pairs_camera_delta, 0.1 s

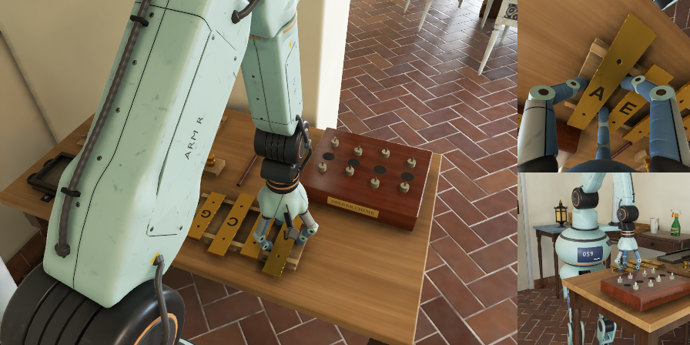R 49 126 832, 5 72 69, -93 -22 30, 58, tips 0 -37 147, 32 18 147, -32 18 147. Base. Camera 693, -5 -72 -69

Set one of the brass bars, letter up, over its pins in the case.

position x=+0 y=+1 z=+0 grip=-6 thumb thumb_x=+0 thumb_y=+5 thumb_z=+0 index index_x=-4 index_y=-2 index_z=+0 middle middle_x=+4 middle_y=-2 middle_z=+0 | base forward=+0 left=+0 turn_left=+0.0
